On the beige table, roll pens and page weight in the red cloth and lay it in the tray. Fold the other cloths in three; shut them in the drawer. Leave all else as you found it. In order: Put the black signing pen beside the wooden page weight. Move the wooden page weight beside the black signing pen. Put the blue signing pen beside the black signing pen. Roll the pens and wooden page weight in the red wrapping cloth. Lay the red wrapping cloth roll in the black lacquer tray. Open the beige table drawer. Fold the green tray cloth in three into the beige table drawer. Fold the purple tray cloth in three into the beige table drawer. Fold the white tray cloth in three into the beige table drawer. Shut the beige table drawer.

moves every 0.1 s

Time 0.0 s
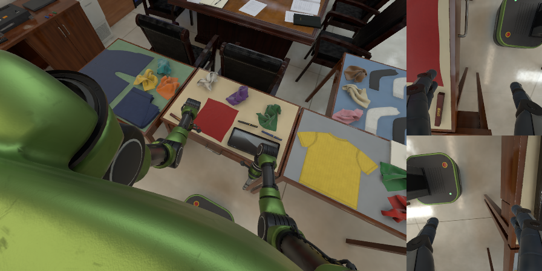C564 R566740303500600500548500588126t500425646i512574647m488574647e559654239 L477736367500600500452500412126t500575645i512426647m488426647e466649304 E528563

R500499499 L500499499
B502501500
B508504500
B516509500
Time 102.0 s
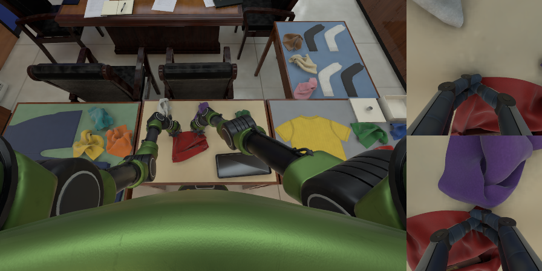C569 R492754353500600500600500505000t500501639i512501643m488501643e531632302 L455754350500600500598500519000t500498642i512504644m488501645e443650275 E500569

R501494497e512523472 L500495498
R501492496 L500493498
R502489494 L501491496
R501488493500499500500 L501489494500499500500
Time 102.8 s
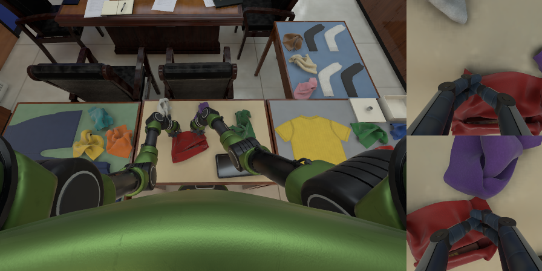C569 R492748350500600500600500508000t500501639i512501643m488501643e538645285 L455748347500600500598500521000t500498642i512504644m488502645e444653267 E500569

R501485491500497500500 L502485489500498500500
R501485491500497500500 L502485488500498500500m500519488
R501485491500497500500t500511493i500489494m500489494 L501485489
R501485492500497500500t500506497i500494497m500494497 L501486488500498500500
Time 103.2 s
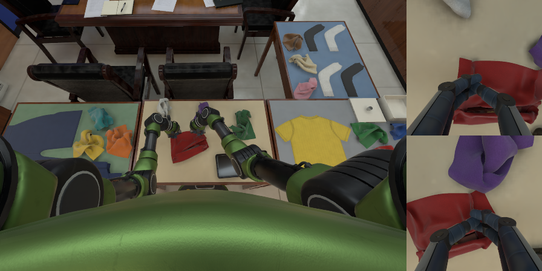C569 R492744348500600500599500511000t500501639i512501643m488501643e541648280 L455744343500600500597500523000t500498642i512504644m488502644e444654260 E500569

R501486492500497500500t500501500i500498500m500498500 L502486490t500507503i500492502m500494502
R501490494t500495503i500503502m500503502 L502490492
Rt500492503i500505502m500505502 Lt500506503i500493502
Lt500498499i500501499m500502498
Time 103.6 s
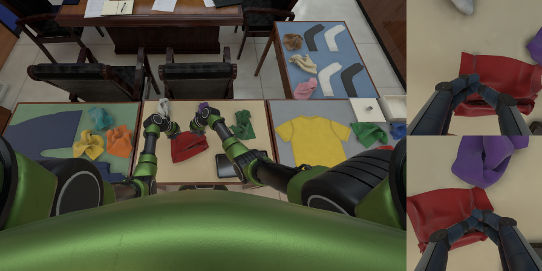C569 R492740346500600500599500514000t500498642i512504645m488504645e542649277 L456740341500600500597500524000t500500643i512500645m488499646e444654256 E500569

L500499499t500499499i500501499
Rt500502499i500498499m500497499 Lt500502500i500498500m500500499
Rt500515492i500488494m500488494 Lt500504501i500497501m500499500
Rt500498502i500498501m500499501 Lt500505502i500496502m500498501
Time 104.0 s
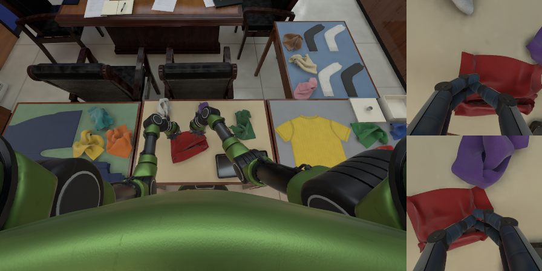C569 R492740346501600500599500514000t500496641i512504645m488504645e542649276 L456740341500600500597500524000t500499642i512500644m488499645e444654256 E500569

R502499498501498501500t500487503i500512502m500512502 L501499498500501500500t500506502i500495502m500497501
R511498496501493500500t500478504i500520502m500520502 L504499496500507500500t500517504i500484504m500486503
R520498494501486500500t500474502i500526501m500526501 L507499493500514500500t500535504i500470504m500474503
R527497492501482500500t500481500i500520500m500520500 L509499491500520500500t500540504i500456503m500460503
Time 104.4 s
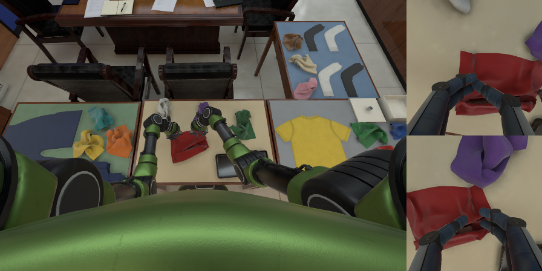C569 R495740345500600501598500521028t500476646i512521647m488521647e543649275 L457740340500600500598500518008t500513645i512489647m488488647e444654256 E500569

R530497492501479500500t500489500 L509499489500522500500t500533500i500466500m500468500
R531497491501479499500t500496500 L509499489500522500500m500479499
R531497491501479499500 L509499489500522500500i500493499m500491499
R531497492501479499500 L509499489500522500500t500502500i500498499m500497499
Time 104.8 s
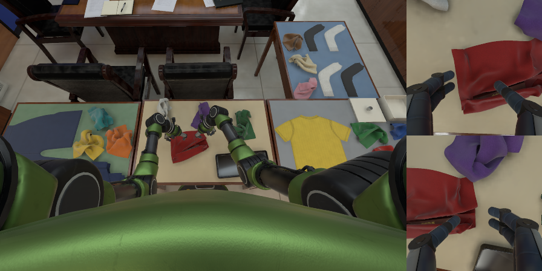C569 R505739343500600502590499543050t500466645i512533647m488533647e546651273 L459740337500600500600500493072t500545645i512456648m488456648e444654257 E500569

R530497492501479499500 L509499489500523500500
R530497491501478499500 L509499489500523500500i500500499
R530497491501478499500 L509499489500522500500t500499500
R529497492502478499500 L510499489500522500500i500501500m500501500
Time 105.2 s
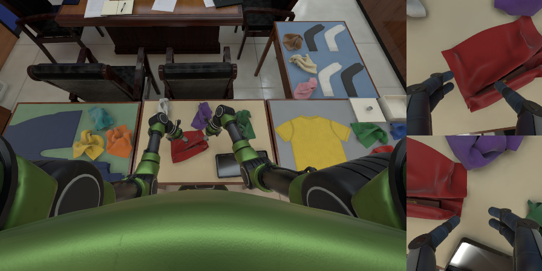C569 R514738340500600504577497564051t500466645i512533647m488533647e549651271 L462740333500600500595500467072t500545645i512456647m488456647e445654258 E500569

R526498492501479499500 L510500489500522500500t500499500
R521499493501479499500 L511501488500521500500
R517500494500480499500 L512503488499520500500
R513501494500480499500 L513504487499520500500
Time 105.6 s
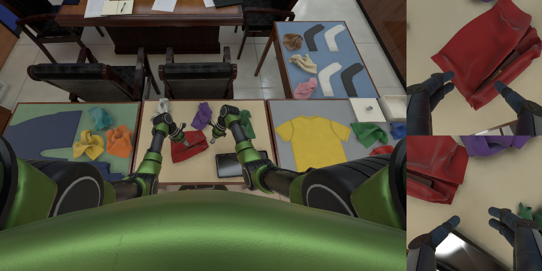C569 R522738338499600505560496580051t500466645i512533647m488533647e550652270 L466740330500600500584500446071t500545645i512457647m488456647e445654258 E500569

R510502495500480498500 L514505487500520500500
R508502495500480498500 L514505487500519500500
R507502495500480498500 L514505486500519500500
R508502495500480499500 L513505487500519500500
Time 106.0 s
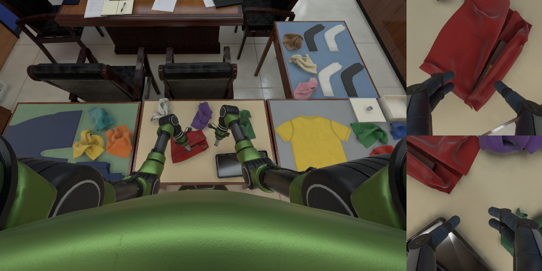C569 R525739337500600505540495592051t500466645i512533647m488533647e550651271 L470742326500600500570500428071t500545645i512457647m488456647e446654259 E500569

R508502495500480499500 L513505487500519500500
R508502496500480499500 L514506487500519500500
R507502496500480498500 L514506487500519500500
R507502496500479498500 L514506486499520500500
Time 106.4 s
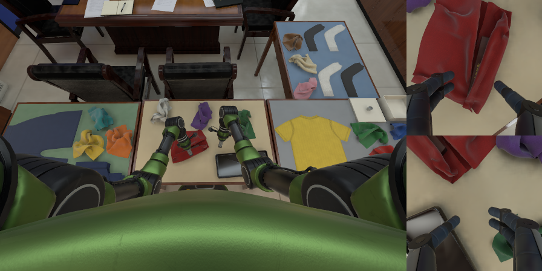C569 R528740336500600505518495598051t500466645i512533647m488533647e549651271 L475744322500600501553501415071t500545645i512457647m488456647e448654259 E500569

R507501496500481499500 L513505487499518500500
R505500496500487499500 L509503491500513500500
R503500497
hold
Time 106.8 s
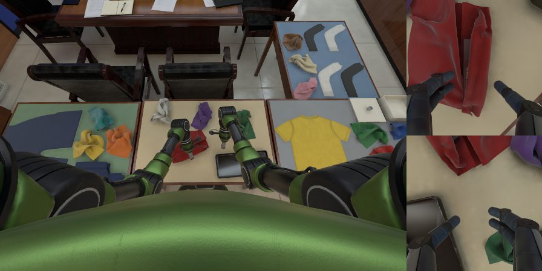C569 R529740335500600505501495600051t500466645i512533647m488533647e549651271 L478746319500600500538500407071t500545645i512457647m488456647e449654260 E500569

R500500499500499500500
hold
hold
L499500499t500499501i500501500
L495504496500499500500t500497500m500501500
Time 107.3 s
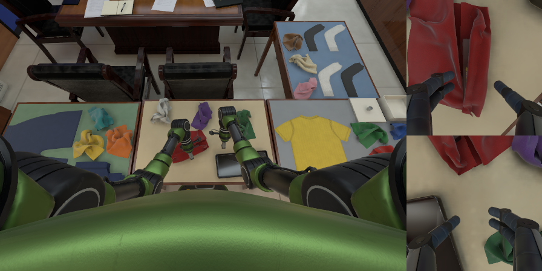C569 R530740335500600505500495600051t500466645i512533647m488533647e549651271 L478746319500600500537500407071t500544645i512457647m488456647e449654260 E500569

L490509494500498500500t500494500i500504500m500504500
L486513491500497500500t500499500i500501500m500501500
L485514491500497500500t500496500i500504500m500504500
L489513493t500501500i500500499m500501500
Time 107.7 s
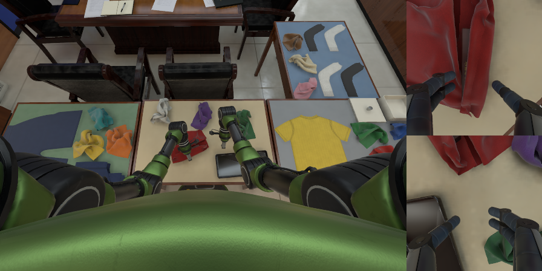C569 R529740335500600505500495600051t500466645i512533647m488533647e549651271 L474749317500600500540500408065t500541645i512459647m488459647e448654258 E500569

L494511496i500500499
L498509499t500502500i500499500m500499500
L500508499
hold
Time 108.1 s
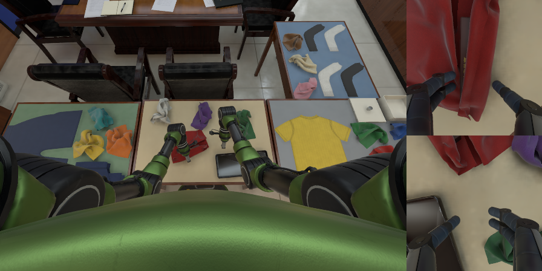C569 R530740335500600505500495600051t500466645i512533647m488533647e549651271 L473753316500600500541500409065t500541645i512459646m488459647e448654259 E500569

L500503499
R500499499
hold
hold
Lt500492500i500508500m500508500
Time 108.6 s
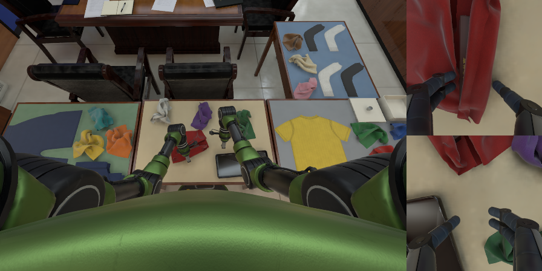C569 R530740335500600505500495600051t500466645i512533647m488533647e549651271 L473754316500600500541500409065t500542645i512459646m488459647e448654260 E500569

Lt500488500i500512500m500512500
Lt500488500i500512500m500512500
Lt500489500i500512500m500512500
Lt500496499i500503499m500502499
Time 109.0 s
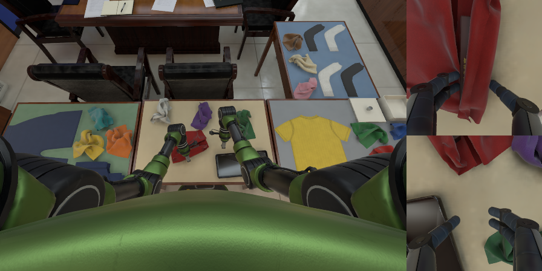C569 R530740335500600505500495600051t500466645i512533647m488533647e549651271 L473753316500600500541500409051t500535646i512466647m488468648e448654260 E500569

Lt500492498i500507498m500505498
Lt500488497i500510498m500508498
hold
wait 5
L500499497500504500500
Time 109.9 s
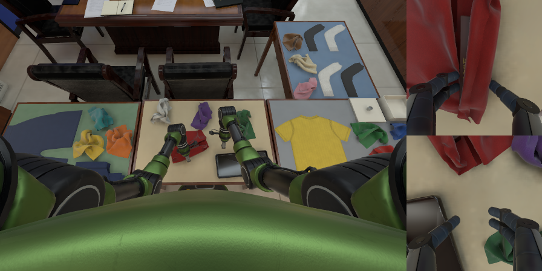C569 R530740335500600505500495600051t500466645i512533647m488533647e549651271 L473754316500600500540500409050t500534646i512465647m488468647e448654260 E500569

L500499494500507500500
L499499492500511500500
L499499492500512500500
L499499491500512500500
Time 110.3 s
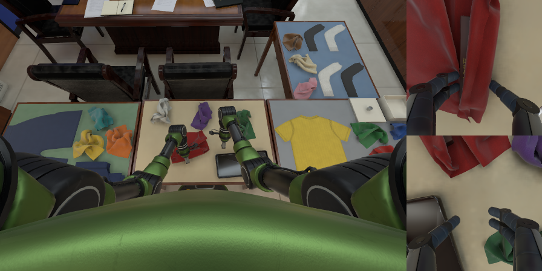C569 R530740335500600505500495600051t500466645i512533647m488533647e549651271 L472753314500600500530500404050t500534646i512465647m488468647e448654259 E500569

L499499491500512500500
L499499491500512500500
L499499492500512500500
L499499490500510500500
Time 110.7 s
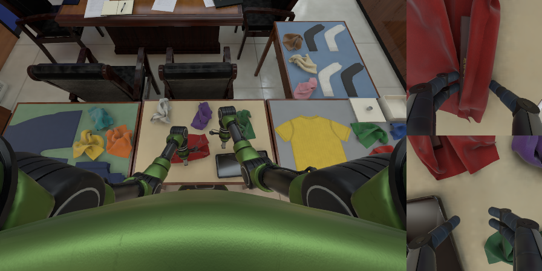C569 R530740335500600505500495600051t500466645i512533647m488533647e549651271 L472753311500600500516500401050t500534646i512465647m488468647e448654257 E500569

L500499488500508500500
L500499485500506500500
L500500484500505500500
L500499485500505500500
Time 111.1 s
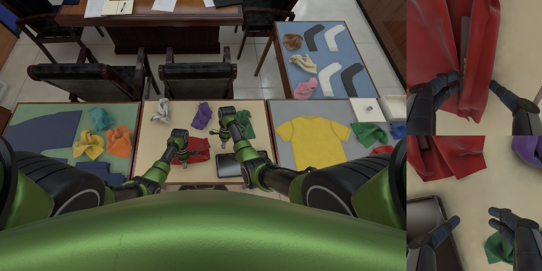C569 R530740335500600505500495600051t500466645i512533647m488533647e549651271 L472753307500600500509500400050t500534646i512465647m488468647e447654254 E500569

L500500485500505500500
L500499484500505500500
L501499485500505500500
L501499484500505500500
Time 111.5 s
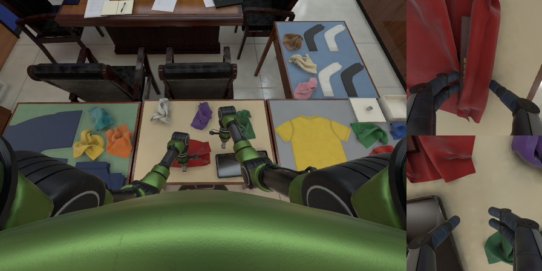C569 R530740335500600505500495600051t500466645i512533647m488533647e549651271 L472753302500600500504500400050t500534646i512465647m488468647e446655250 E500569

L501500485500504500500
L500500489500503500500
hold
hold
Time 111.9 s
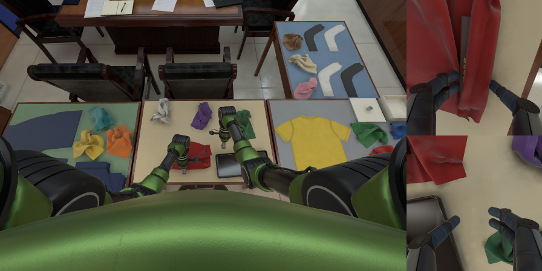C569 R530740335500600505500495600051t500466645i512533647m488533647e549651272 L472753299500600500500500400050t500534646i512465647m488468647e445655247 E500569

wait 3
Lt500490498i500509498m500507498
Lt500497499i500503499m500502499
Lt500504500i500498500m500496500
Lt500506500i500496500m500494500
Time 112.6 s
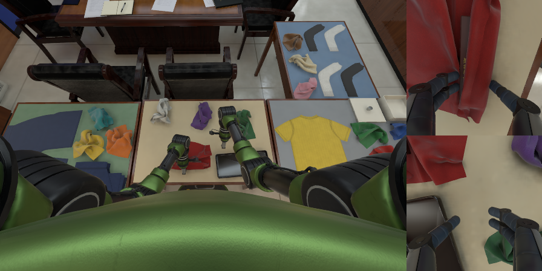C569 R530740335500600505500495600051t500466645i512533647m488533647e549651272 L472753299500600500500500400052t500535645i512465647m488466647e445655247 E500569

Lt500506500i500495500m500494500
Li500497500
Lt500501500
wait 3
L501497499
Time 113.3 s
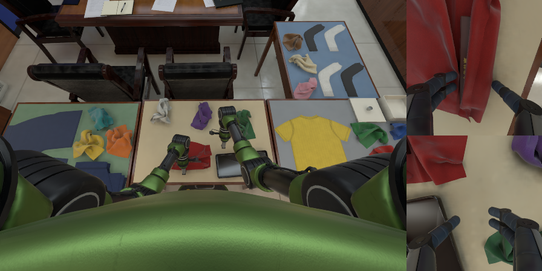C569 R530740335500600505500495600051t500466645i512533647m488533647e549651272 L472753299500600500500500400062t500540645i512461647m488461647e445655247 E500569

L504494499
L506491499
L507490499
L506491501
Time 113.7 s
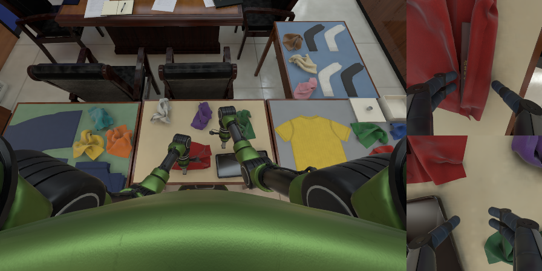C569 R530740335500600505500495600051t500466645i512533647m488533647e549651272 L474751299500600500500500400062t500540645i512461647m488461647e444655246 E500569

L505494504
L504497507
L504499509
L503500509
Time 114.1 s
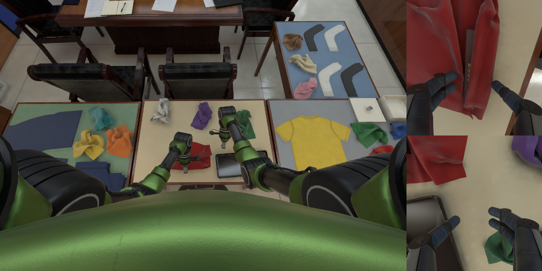C569 R530740335500600505500495600051t500466645i512533647m488533647e549651272 L475750301500600500500500400062t500540645i512461647m488461647e445655248 E500569

L502500509
L501500510
L501500510
L500499510
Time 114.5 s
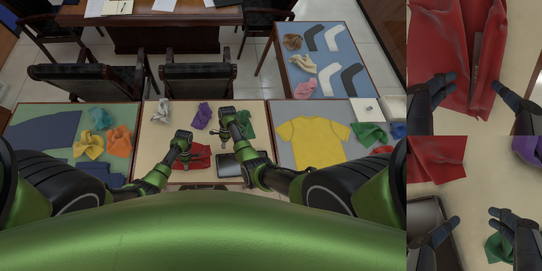C569 R529740335500600505500495600051t500466645i512533647m488533647e549651272 L476750304500600500500500400062t500540645i512461647m488461647e446655251 E500569

L500499510
L500500511
L500500510
L500500510
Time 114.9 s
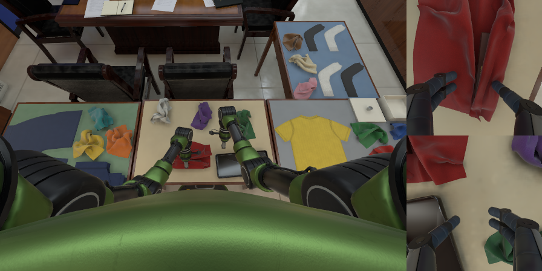C569 R529740335500600505500495600051t500466645i512533647m488533647e549651272 L476750308500600500500500400062t500540645i512461647m488461647e448654254 E500569

L500500510
L500499510
L500499510
L500500508
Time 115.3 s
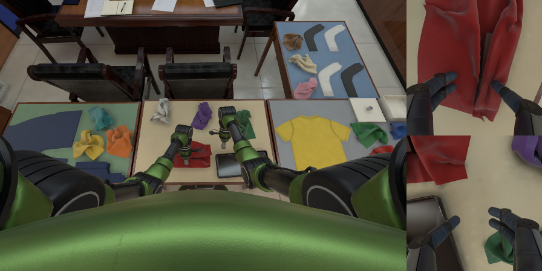C569 R529740335500600505500495600051t500466645i512533647m488533647e549651271 L476750311500600500500500400062t500541645i512461647m488461647e449654258 E500569

hold
L500500502t500499500
hold
hold
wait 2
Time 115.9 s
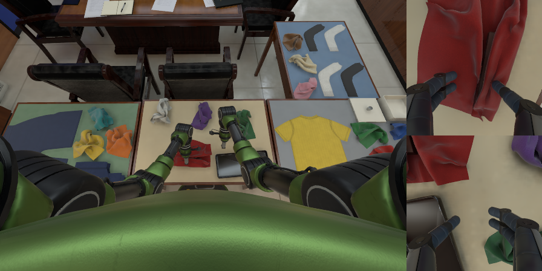C569 R529740335500600505500495600051t500466645i512533647m488533647e549651271 L476750313500600500500500400062t500541645i512461647m488461647e449654259 E500569

hold
L499500500
Lt500498500
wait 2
L500500500
L500499501
L500499503
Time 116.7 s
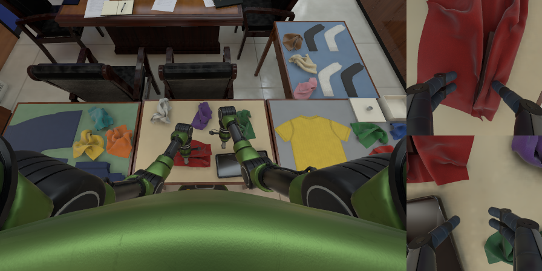C569 R529740335500600505500495600051t500466645i512533647m488533647e549651272 L476750313500600500500500400062t500540645i512461647m488461647e449654259 E500569

L500499506
L500499507
L500499508
L500499508
